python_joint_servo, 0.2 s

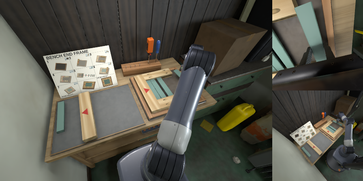R joints 45 60 44 0 76 -48, 498 -438 83, 0 0 -100, 5 -100 0, 38. Torso joints 507. Base. Head -20 49. Camera 14 124 680, 62 -23 -75, -35 -94 0
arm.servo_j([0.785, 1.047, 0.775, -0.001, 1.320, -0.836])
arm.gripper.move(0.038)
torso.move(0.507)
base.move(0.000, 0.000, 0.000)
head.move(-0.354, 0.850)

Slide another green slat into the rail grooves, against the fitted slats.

arm.servo_j([0.790, 1.088, 0.782, -0.004, 1.268, -0.840])
arm.gripper.move(0.001)
head.move(-0.352, 0.848)
